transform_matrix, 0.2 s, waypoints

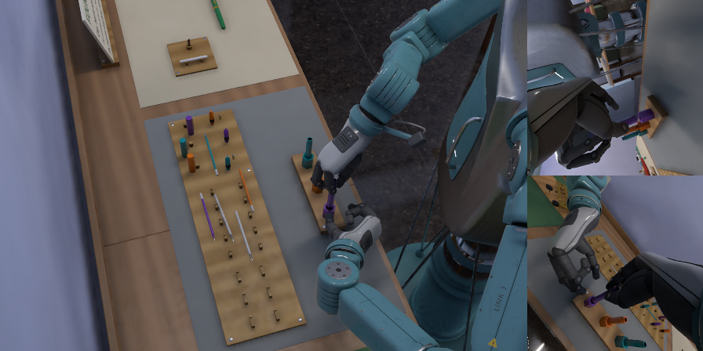R 334 119 123, 1 0 -100, 69 73 1, 3, tips 15 36 124, 22 54 126, 4 55 125. L 308 154 85, 55 -69 -47, 76 64 -5, 19, tips 15 -23 124, 15 -71 125, 6 -44 74. Base. Camera 285 791 1097, 15 -55 -82, -96 -27 0
right matrix: -0.728 0.686 0.011 0.334 0.686 0.728 0.004 0.119 -0.005 0.011 -1.000 0.123; gripper: 0.003; thumb: 0.015 0.036 0.124; index: 0.022 0.054 0.126; middle: 0.004 0.055 0.125
left matrix: -0.337 0.764 0.550 0.308 0.328 0.643 -0.692 0.154 -0.882 -0.053 -0.467 0.085; gripper: 0.019; thumb: 0.015 -0.023 0.124; index: 0.015 -0.071 0.125; middle: 0.006 -0.044 0.074
base: 0.000 0.000 0.000

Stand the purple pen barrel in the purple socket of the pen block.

right matrix: -0.836 0.549 0.017 0.333 0.549 0.835 0.037 0.118 0.006 0.040 -0.999 0.121; gripper: 0.000; thumb: 0.016 0.043 0.122; index: 0.021 0.048 0.124; middle: 0.004 0.051 0.123
left matrix: -0.337 0.764 0.550 0.308 0.328 0.643 -0.692 0.153 -0.882 -0.053 -0.468 0.085; middle: 0.007 -0.044 0.075
